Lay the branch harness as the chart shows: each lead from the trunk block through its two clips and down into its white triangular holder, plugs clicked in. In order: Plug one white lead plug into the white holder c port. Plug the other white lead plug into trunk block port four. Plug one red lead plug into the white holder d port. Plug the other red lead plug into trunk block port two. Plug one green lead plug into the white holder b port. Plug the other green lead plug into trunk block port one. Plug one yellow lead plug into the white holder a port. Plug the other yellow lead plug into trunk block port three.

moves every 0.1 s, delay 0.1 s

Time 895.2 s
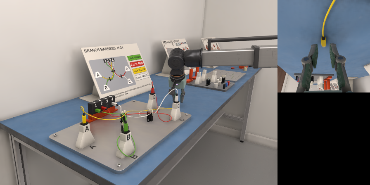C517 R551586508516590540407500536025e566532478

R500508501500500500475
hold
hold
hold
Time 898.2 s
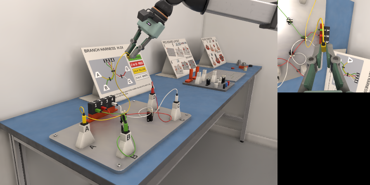C517 R492519436442582503426446540010e549478434

R449483433496497501500
R450487432496497500500
R452493431496497500500
R453499430496497500500
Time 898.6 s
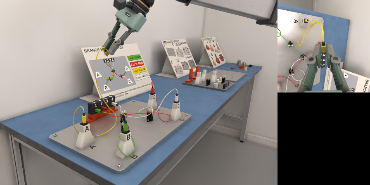C517 R476515415442582498424448540010e533473418

R454506429496497500500
R455510428
R457514428497498500500
R461517432496498500500
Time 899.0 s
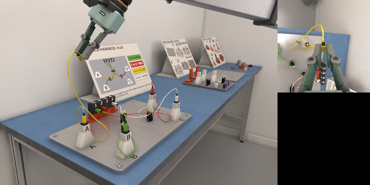C517 R462517393443582493423449539010e519475400

R471526442496499500500
R484537454496500500500
R502551472497502498500
R516560487498503496500
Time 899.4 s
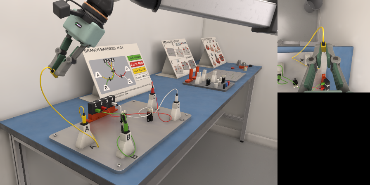C517 R454525378443582490423451541010e511480389

R526560505502506490500
R531555519507508482500
R533543533514511472500
R534533543519512464500
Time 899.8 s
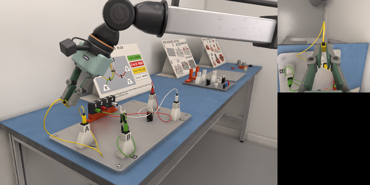C517 R463545380456590498419461545010e513496386

R534524550522514460500
R535520553523514460500
R535519555522513465500
R536521557519511471500
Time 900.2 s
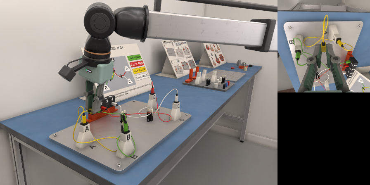C517 R474553396496597523415484550010e501499387

R538525560515509475500
R539529561511507478500
R539531561507505484500
R537533557
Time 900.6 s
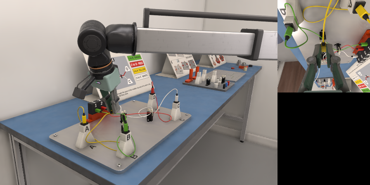C517 R484560412520592535417496556010e498507394

R531529546
R523524534
R512520519
R504518507
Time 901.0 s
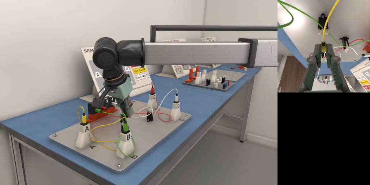C517 R494569426525590537418500557010e504517407

R499520500
R498522496
R498518497
R500511499
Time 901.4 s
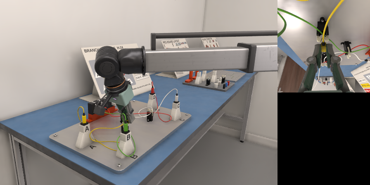C517 R494576427525589537418500557010e505524408

R502504504
R506501508
R508499512
R509499512
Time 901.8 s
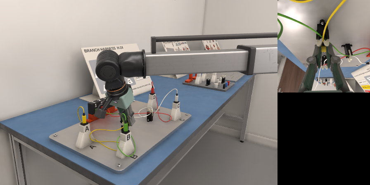C517 R495577429525590537418500557010e506525410

R507499509
hold
hold
R500500501
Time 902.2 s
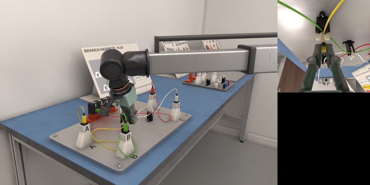C517 R497577431525590537418500557010e507525412

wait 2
R500498502499495500500
R501497504499489500500
R502493508498477500500
R502491511498466501500
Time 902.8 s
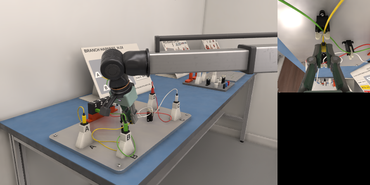C517 R497577432523590538414500552010e510524412

R502489515499456501500
R500488517500451501500
R497489519500449500500
R494490521500448500500
